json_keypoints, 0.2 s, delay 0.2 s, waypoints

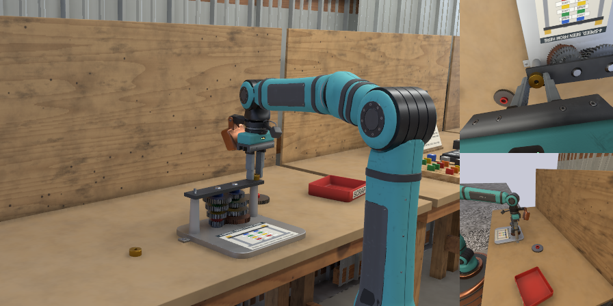R 577 -202 138, 0 0 -100, -2 100 0, 29. Camera -459 1051 525, 66 -73 -20, -74 -67 3
{"arm": {"points": [577.3, -202.3, 257.9, 577.8, -226.6, 137.8, 576.6, -177.8, 137.9]}}

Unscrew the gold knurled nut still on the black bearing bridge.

{"arm": {"points": [577.5, -202.0, 257.3, 582.9, -210.2, 137.2, 571.6, -193.7, 137.3]}}
